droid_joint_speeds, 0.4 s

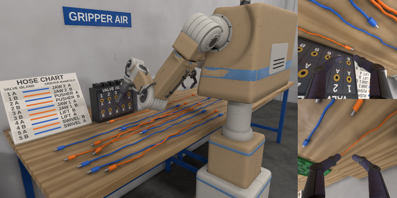R joints 36 9 -2 83 -12 -103 -35, 528 -358 99, 26 -20 -95, 72 69 5, 28, tips 0 -25 146, 0 20 146. L joints 34 9 -25 91 3 -101 -42, 525 257 102, 39 22 -89, -50 86 -1, 27, tips 0 23 146, 0 -20 146. Torso joints 576. Base. Camera -337 847 416, 70 -66 -27, -69 -72 -3

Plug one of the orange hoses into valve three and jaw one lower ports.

[0.68, 0.26, 0.09, -1.41, 0.18, 0.39, 0.10, 0.81, 0.000, -0.005, 0.006, 0.000, 0.033, 0.012, 0.33, -0.14, 0.00, -0.72, 0.13, 0.07, 0.26, 0.98, 0.000, 0.000, 0.005, 0.000, -0.030, 0.009, 0.000, 0.000, 0.000, 0.000]
